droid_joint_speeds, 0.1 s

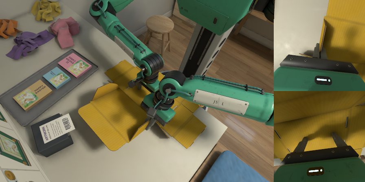R joints 61 16 -89 101 62 -88 85, 468 23 15, 0 0 -100, -1 -100 0, 90. L joints 80 40 -98 108 54 -71 75, 619 159 104, 41 0 -91, -1 -100 0, 2. Torso joints 670. Base. Camera 842 288 710, -42 -37 -83, -71 70 5

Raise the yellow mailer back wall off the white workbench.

[0.03, -0.27, 0.03, -0.35, 0.03, 0.01, -0.09, 0.19, 0.01, 0.17, 0.02, -0.13, 0.09, 0.15, -0.27, 1.00, 0.002, 0.000, 0.000, 0.00]
